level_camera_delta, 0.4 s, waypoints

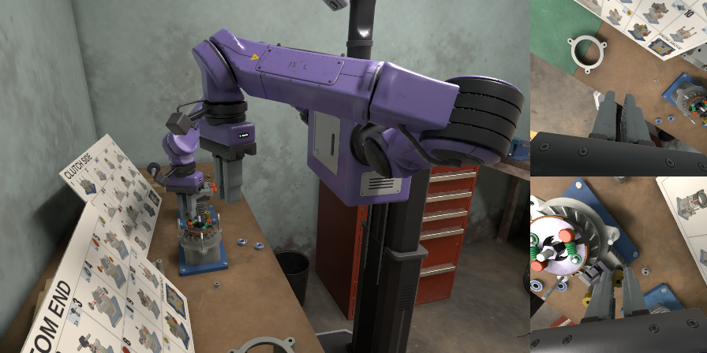R -228 422 858, 0 100 -1, -97 1 24, 16. L -64 217 516, 0 100 0, -63 0 78, 13. Base. Camera 534, 0 34 94, 100 1 0

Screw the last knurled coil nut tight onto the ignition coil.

R500500500501512500484 L500500500 B500500500
